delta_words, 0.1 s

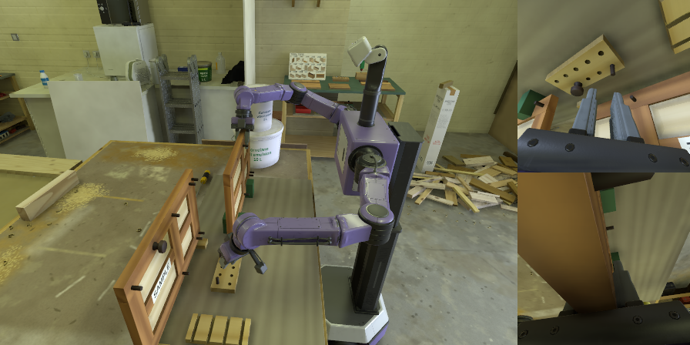R -72 582 1208, -4 93 -37, 99 0 -10, 28. L -96 722 677, -36 88 32, -78 -9 -62, 22. Base. Camera 866, 0 51 86, 100 0 0

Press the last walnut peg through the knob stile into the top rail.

R left 3 down 13 near 1 tipnear 1 close 10 L left 11 down 12 near 25 tipaway 5 tipright 3 B500500500
